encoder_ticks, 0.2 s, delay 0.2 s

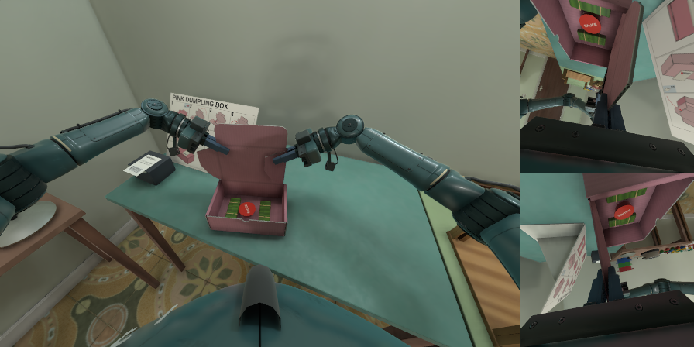R joints 65 39 -62 86 115 -58 124, 536 -53 188, 7 86 -50, -100 8 -2, 6. L joints 81 40 -81 69 140 -70 102, 554 105 211, -8 -86 -50, 100 -10 1, 2. Torso joints 375. Base. Head 0 42. Camera 113 0 510, 74 0 -67, 0 -100 0
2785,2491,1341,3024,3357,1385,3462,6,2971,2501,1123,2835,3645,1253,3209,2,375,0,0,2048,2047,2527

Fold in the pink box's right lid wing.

2785,2491,1339,3029,3352,1394,3471,0,2971,2498,1122,2838,3644,1258,3211,34,375,0,0,2048,2045,2527
